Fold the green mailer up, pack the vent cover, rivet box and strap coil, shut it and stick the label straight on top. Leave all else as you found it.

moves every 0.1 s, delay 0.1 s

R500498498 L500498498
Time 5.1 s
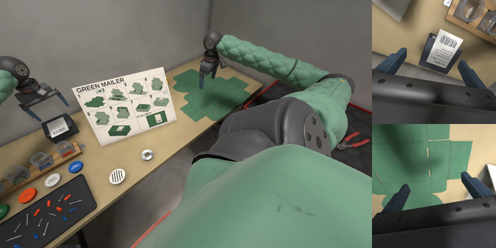C550 R528618424500600500437500422110e636581360 L344621371500600500438500422110e339581244 E448550

R500496499 L500497498
R500491499e497489506 L500492498e504494507
R500484499e497481505 L500484499e504486507
R500477498e497474505 L500477499e504479507
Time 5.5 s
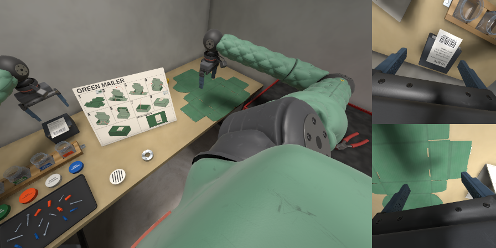C550 R528618424500600500437500422110e636581360 L344620370500600500438500422110e339580244 E448550

R501473497e497473506 L501474498e504477507
R501470498e497473507 L501471498e503476508
R500476499e496476507 L500475498e504480508
R500478499e496475506 L500478499e504480507
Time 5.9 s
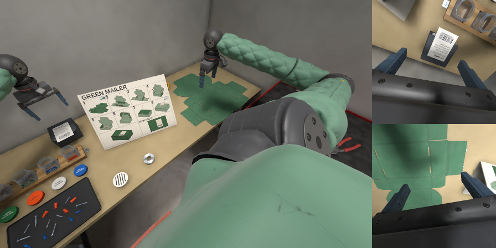C550 R528616424500600500437500422110e636581360 L344619371500600500438500422110e339580244 E448550

R500478499e497473506 L500479499e504479507
R500478498e497474506 L501478498e504480507
R500477498e497475506 L501477498e504480507
R500476498e497474506 L500476498e504478508
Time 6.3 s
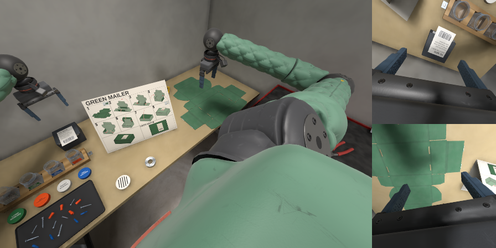C550 R528616424500600500437500422110e636581360 L344619370500600500438500422110e339580244 E448550

R501477498e497474506 L500477498e504479508
R501479498e497475506 L500480498e504481508
R500480498e497475506 L500480499e504481508
R500484498e497476506 L500484499e505483507
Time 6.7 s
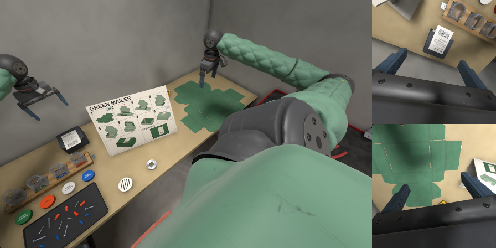C550 R528616424500600500437500422110e636581360 L344619370500600500438500422110e339580244 E448550

R500491498e497482506 L501491498e505490507
hold
hold
R500497499
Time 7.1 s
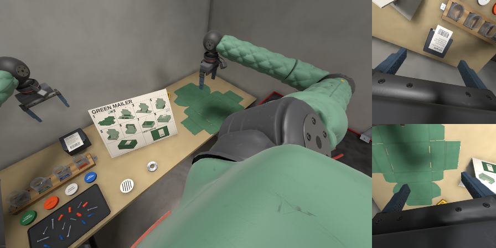C550 R528618424500600500437500422110e636581359 L344621370500600500438500422110e339581244 E448550

hold
hold
B499498497
B496492490
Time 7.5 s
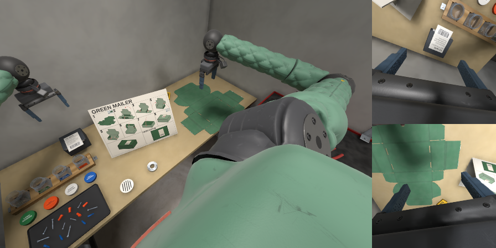C550 R529618424500600500437500422110e637581360 L344621370500600500438500422110e340581244 E448550

B493485481
B489477471
B486471463
B483465455
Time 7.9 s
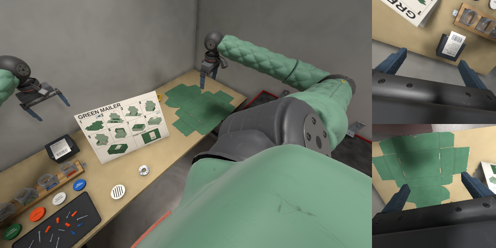C550 R530618425500600500437500422110e634581360 L346621371500600500437500422110e339581241 E448550

B481462451
B479459447
B479458446
L498498496 B479459446
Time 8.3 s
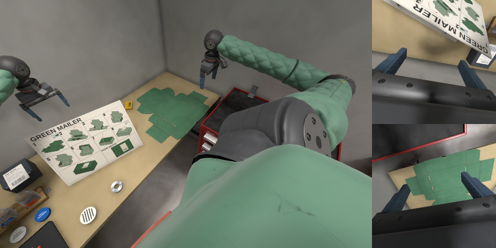C550 R529618424500600500437500422110e636581358 L344621370500600500438500422110e339581243 E448550

B480461449
B482464453
B485469460
B489477470
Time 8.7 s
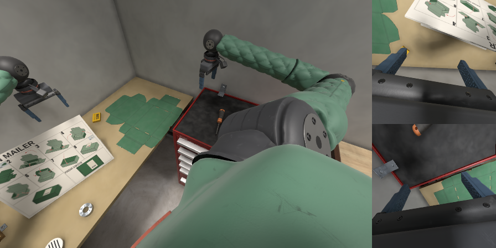C550 R527618424500600500437499422110e632581359 L343620370500600499437499422110e336581240 E448550

B492484479
B496491488
hold
hold
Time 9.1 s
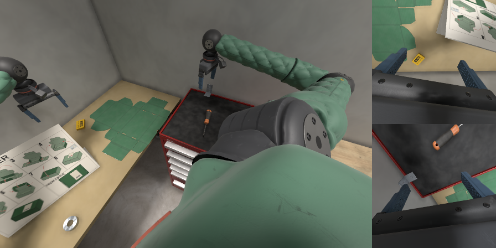C550 R527618423500600500437500422110e634580360 L342621369500600500438500422110e337581242 E448550

hold
hold
hold
hold
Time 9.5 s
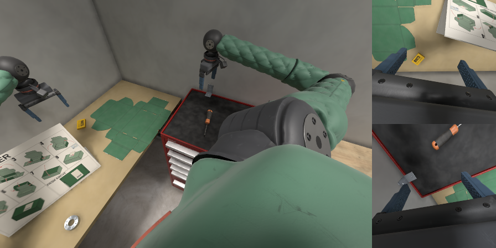C550 R529618424500600500437500422110e637581359 L344621371500600500438500422110e340581244 E448550

hold
hold
R499498498 L499499497
R500498498 E509500
